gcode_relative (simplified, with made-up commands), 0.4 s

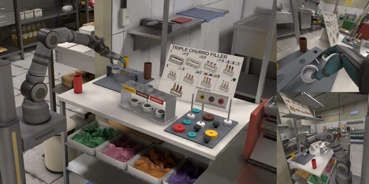R 597 -97 138, 53 13 -84, 24 -97 0, 66, tips 13 0 105, 17 78 105, 3 78 105. Base. Camera -1011 -1387 890, 74 53 -41, 59 -81 3

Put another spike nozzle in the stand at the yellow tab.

G91 G1 X4.4 Y10.0 Z-10.4 A0.1 B-0.4 C-0.3 S66.2
